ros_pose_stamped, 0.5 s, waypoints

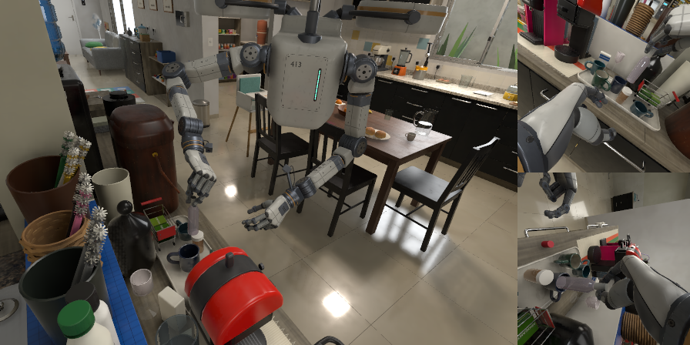R 468 -263 218, 59 -25 -77, 39 92 0, 0, tips 15 36 124, 16 57 125, 6 45 63, -10 42 56, -22 42 51. L 345 -118 87, -1 -87 -50, -100 0 1, 51, tips 15 -14 124, 24 -80 125, 7 -80 125, -10 -40 66, -22 -39 60. Camera 1075 -9 694, -86 -10 -50, -16 99 7
right_pose: {position: {x: 0.4684, y: -0.2626, z: 0.2180}, orientation: {x: 0.184, y: 0.922, z: -0.068, w: 0.334}}
right_gripper: {position: 0.0000}
right_thumb: {thumb_x: 0.0153, thumb_y: 0.0359, thumb_z: 0.1237}
right_index: {index_x: 0.0158, index_y: 0.0570, index_z: 0.1253}
right_middle: {middle_x: 0.0061, middle_y: 0.0447, middle_z: 0.0631}
right_ring: {ring_x: -0.0103, ring_y: 0.0419, ring_z: 0.0564}
right_little: {little_x: -0.0218, little_y: 0.0417, little_z: 0.0511}
left_pose: {position: {x: 0.3450, y: -0.1180, z: 0.0870}, orientation: {x: 0.613, y: -0.612, z: 0.351, w: 0.356}}
left_gripper: {position: 0.0515}
left_thumb: {thumb_x: 0.0150, thumb_y: -0.0135, thumb_z: 0.1243}
left_index: {index_x: 0.0239, index_y: -0.0800, index_z: 0.1250}
left_middle: {middle_x: 0.0065, middle_y: -0.0800, middle_z: 0.1249}
left_ring: {ring_x: -0.0099, ring_y: -0.0402, ring_z: 0.0662}
left_little: {little_x: -0.0215, little_y: -0.0393, little_z: 0.0601}

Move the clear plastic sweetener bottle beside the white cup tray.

right_pose: {position: {x: 0.3863, y: -0.2216, z: 0.1736}, orientation: {x: 0.043, y: 0.940, z: -0.015, w: 0.337}}
right_thumb: {thumb_x: 0.0177, thumb_y: 0.0545, thumb_z: 0.1165}
right_index: {index_x: 0.0190, index_y: 0.0384, index_z: 0.1176}
right_middle: {middle_x: 0.0060, middle_y: 0.0448, middle_z: 0.0632}
right_ring: {ring_x: -0.0103, ring_y: 0.0424, ring_z: 0.0559}
right_little: {little_x: -0.0211, little_y: 0.0408, little_z: 0.0523}
left_pose: {position: {x: 0.3447, y: -0.1180, z: 0.0870}, orientation: {x: 0.612, y: -0.613, z: 0.354, w: 0.354}}
left_gripper: {position: 0.0513}
left_thumb: {thumb_x: 0.0151, thumb_y: -0.0137, thumb_z: 0.1240}
left_index: {index_x: 0.0238, index_y: -0.0801, index_z: 0.1249}
left_middle: {middle_x: 0.0068, middle_y: -0.0799, middle_z: 0.1249}
left_ring: {ring_x: -0.0099, ring_y: -0.0402, ring_z: 0.0663}
left_little: {little_x: -0.0210, little_y: -0.0389, little_z: 0.0604}
